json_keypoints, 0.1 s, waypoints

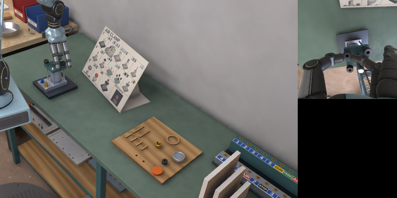R 451 349 166, 0 0 -100, -3 -100 0, 16, tips 0 -21 158, 30 112 167, 0 18 160, -30 108 170. Camera -99 -1224 1187, 48 63 -61, 84 -54 10
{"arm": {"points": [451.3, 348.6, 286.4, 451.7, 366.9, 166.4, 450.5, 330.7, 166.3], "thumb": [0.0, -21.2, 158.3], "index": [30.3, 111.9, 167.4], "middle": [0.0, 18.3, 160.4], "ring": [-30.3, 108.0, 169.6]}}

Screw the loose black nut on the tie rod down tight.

{"arm": {"points": [451.9, 347.9, 285.7, 446.1, 366.5, 165.7, 457.8, 329.3, 165.7], "thumb": [0.0, -23.0, 158.2], "index": [30.3, 111.8, 167.5], "middle": [0.0, 19.5, 160.3], "ring": [-30.3, 109.0, 168.9]}}
